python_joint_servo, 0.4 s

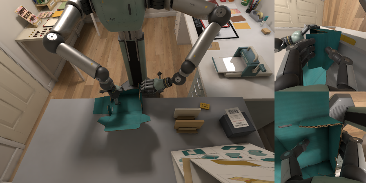R joints 87 15 -115 86 -64 12 -21, 472 -48 848, -21 8 -97, -98 -5 21, 66, tips 0 -40 143, 23 42 147, 0 43 147, -23 44 147. L joints 82 60 -121 103 -11 36 49, 464 133 923, -2 -88 -47, -1 47 -88, 28, tips 0 24 145, 23 -22 146, 0 -22 147, -23 -21 146. Torso joints 788. Base. Camera 981 194 1666, -56 -12 -82, -5 99 -11
right.servo_j([1.525, 0.266, -1.999, 1.504, -1.121, 0.212, -0.365])
right.gripper.move(0.066)
right.move_thumb(0.000, -0.040, 0.143)
right.move_index(0.023, 0.042, 0.147)
right.move_middle(0.000, 0.043, 0.147)
right.move_ring(-0.023, 0.044, 0.147)
left.servo_j([1.431, 1.056, -2.113, 1.790, -0.190, 0.622, 0.862])
left.gripper.move(0.028)
left.move_thumb(0.000, 0.024, 0.145)
left.move_index(0.023, -0.022, 0.146)
left.move_middle(0.000, -0.022, 0.147)
left.move_ring(-0.023, -0.021, 0.146)
torso.move(0.788)
base.move(0.000, 0.000, 0.000)

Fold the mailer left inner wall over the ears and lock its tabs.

right.servo_j([1.508, 0.254, -2.008, 1.468, -1.123, 0.238, -0.379])
right.gripper.move(0.067)
right.move_thumb(0.000, -0.044, 0.145)
right.move_index(0.023, 0.040, 0.147)
right.move_middle(0.000, 0.040, 0.147)
right.move_ring(-0.023, 0.041, 0.147)
left.servo_j([1.424, 1.000, -2.096, 1.826, -0.230, 0.392, 0.937])
left.move_index(0.023, -0.022, 0.147)
left.move_ring(-0.023, -0.024, 0.147)
torso.move(0.787)
